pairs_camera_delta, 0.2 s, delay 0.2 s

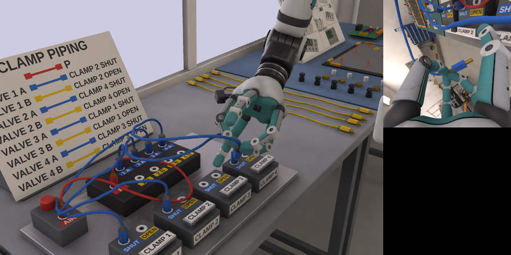R 83 38 762, -41 81 -42, 91 39 -14, 1, tips 0 -8 133, 89 -29 145, 5 8 132, -6 7 133, -89 -28 145. Base. Camera 558, -1 -89 -45

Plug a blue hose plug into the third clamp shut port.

position x=-27 y=+34 z=+43 rotation rx=+0.1 ry=+0.3 rz=+0.1 grip=-1 thumb thumb_x=+0 thumb_y=+10 thumb_z=-9 index index_x=+1 index_y=+0 index_z=+0 middle middle_x=-6 middle_y=-8 middle_z=-7 ring ring_x=+7 ring_y=-8 ring_z=-8 little little_x=+0 little_y=+0 little_z=+0 | base forward=+0 left=+0 turn_left=+0.0
